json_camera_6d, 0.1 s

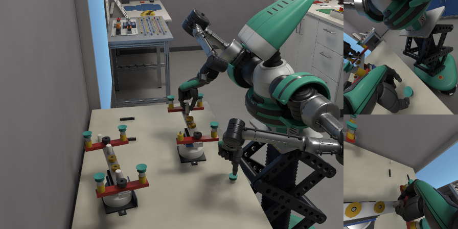R 63 -30 1449, -2 89 46, -91 -21 36, 4, tips 13 33 124, 15 60 126, 7 46 62, -11 43 55, -22 42 51. L 215 179 1253, 3 90 44, -7 44 -89, 29, tips 15 -16 124, 15 -77 125, 7 -43 74, -10 -40 66, -21 -39 59. Base. Camera 786, -3 -90 -44
{"right": {"position": [0.063, -0.030, 1.449], "rotation": [-0.416, 0.416, -0.809, -0.909, -0.207, 0.361], "gripper": 0.004, "thumb": [0.013, 0.033, 0.124], "index": [0.015, 0.060, 0.126], "middle": [0.007, 0.046, 0.062], "ring": [-0.011, 0.043, 0.055], "little": [-0.022, 0.042, 0.051]}, "left": {"position": [0.215, 0.179, 1.253], "rotation": [0.997, 0.007, -0.078, -0.073, 0.444, -0.893], "gripper": 0.029, "thumb": [0.015, -0.016, 0.124], "index": [0.015, -0.077, 0.125], "middle": [0.007, -0.043, 0.074], "ring": [-0.010, -0.040, 0.066], "little": [-0.021, -0.039, 0.059]}, "base": [0.000, 0.000, 0.000]}

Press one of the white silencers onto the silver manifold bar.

{"right": {"position": [0.063, -0.030, 1.449], "rotation": [-0.416, 0.416, -0.809, -0.909, -0.207, 0.361], "gripper": 0.000, "thumb": [0.017, 0.050, 0.119], "index": [0.018, 0.044, 0.120], "middle": [0.007, 0.046, 0.063], "ring": [-0.010, 0.043, 0.056], "little": [-0.021, 0.041, 0.051]}, "left": {"position": [0.215, 0.179, 1.253], "rotation": [0.997, 0.007, -0.078, -0.073, 0.444, -0.893], "gripper": 0.029, "thumb": [0.016, -0.016, 0.124], "index": [0.015, -0.077, 0.125], "middle": [0.007, -0.043, 0.074], "ring": [-0.010, -0.040, 0.066], "little": [-0.021, -0.040, 0.059]}, "base": [0.000, 0.000, 0.000]}
